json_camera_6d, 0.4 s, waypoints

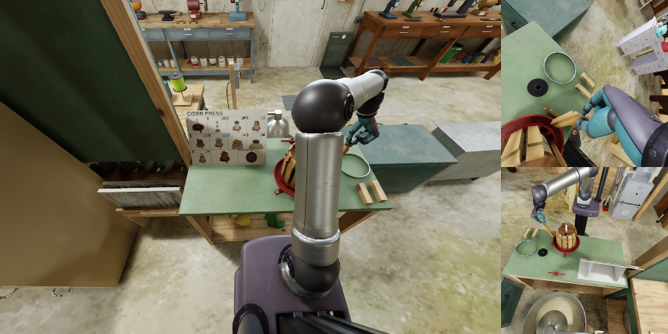R 408 -96 681, -32 69 65, 95 20 25, 0, tips 15 35 124, 16 55 125, 7 45 63, -10 43 56, -22 42 50. Base. Camera 772, 0 -59 -81
{"arm": {"position": [0.408, -0.096, 0.681], "rotation": [-0.044, -0.693, 0.720, 0.946, 0.203, 0.253], "gripper": 0.000, "thumb": [0.015, 0.035, 0.124], "index": [0.016, 0.055, 0.125], "middle": [0.007, 0.045, 0.063], "ring": [-0.010, 0.043, 0.056], "little": [-0.022, 0.042, 0.050]}, "base": [0.000, 0.000, 0.000]}

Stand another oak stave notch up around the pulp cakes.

{"arm": {"position": [0.386, -0.093, 0.705], "rotation": [-0.043, -0.695, 0.718, 0.945, 0.204, 0.254], "gripper": 0.000, "thumb": [0.016, 0.044, 0.122], "index": [0.017, 0.047, 0.122], "middle": [0.007, 0.045, 0.063], "ring": [-0.010, 0.044, 0.055], "little": [-0.022, 0.042, 0.050]}, "base": [0.000, 0.000, 0.000]}
